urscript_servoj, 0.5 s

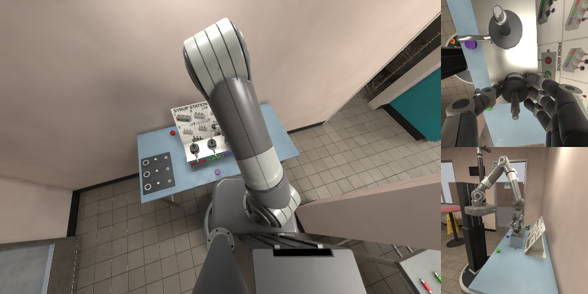R joints -44 36 -33 128 35 32 -39, 462 99 165, 0 0 -100, 99 11 0, 50, tips 0 -37 176, 30 32 178, 0 36 178, -30 32 178. Torso joints 884. Base. Head 0 63. Camera 3 156 945, 45 0 -89, -1 -100 0
servoj([-0.7618, 0.6272, -0.5808, 2.2279, 0.6184, 0.5655, -0.6804])
rq_move(172)
set_thumb([0.000, -0.037, 0.176])
set_index([0.030, 0.032, 0.178])
set_middle([0.000, 0.036, 0.178])
set_ring([-0.030, 0.032, 0.178])
set_torso([0.884])
set_base([0.000, 0.000, 0.0000])
set_head([-0.0078, 1.1023])

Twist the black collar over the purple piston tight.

servoj([-0.9950, 0.7548, -0.8508, 2.2263, 0.8512, 0.7428, 0.1725])
rq_move(197)
set_thumb([0.000, -0.033, 0.175])
set_index([0.030, 0.031, 0.177])
set_middle([0.000, 0.031, 0.177])
set_torso([0.883])
set_base([0.000, 0.000, -0.0002])
